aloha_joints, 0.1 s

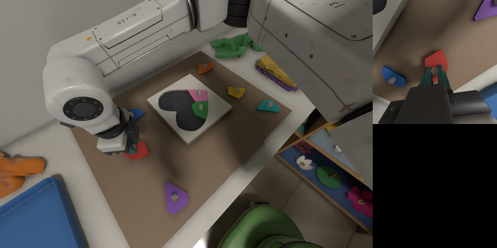R joints 28 93 -101 108 -91 79 24, 707 181 57, 1 0 -100, -83 56 -1, 17. Torso joints 312. Base. Head -40 60. Camera 493 152 436, 38 -32 -87, -64 -77 0
[0.486, 1.628, -1.761, 1.887, -1.584, 1.372, 0.418, 0.18, 0.312, 0.000, 0.000, 0.000, -0.696, 1.046]

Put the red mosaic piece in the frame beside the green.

[0.601, 1.663, -1.717, 1.967, -1.545, 1.402, 0.265, 0.00, 0.310, 0.000, 0.000, 0.000, -0.696, 1.045]
